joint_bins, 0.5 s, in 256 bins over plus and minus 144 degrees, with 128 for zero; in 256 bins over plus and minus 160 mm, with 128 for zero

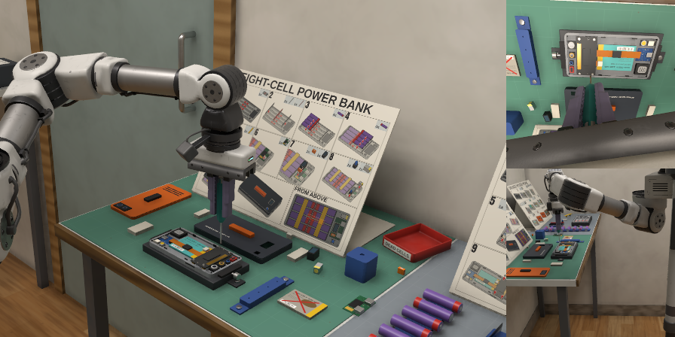R joints -60 110 76 115 66 93 -89, 652 -14 961, 0 0 -100, -51 86 0, 14. Torso joints 537. Base. Camera 132 -912 1466, 51 77 -38, 84 -53 3

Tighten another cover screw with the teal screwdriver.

128 127 127 128 129 129 105 0 128 128 128 128
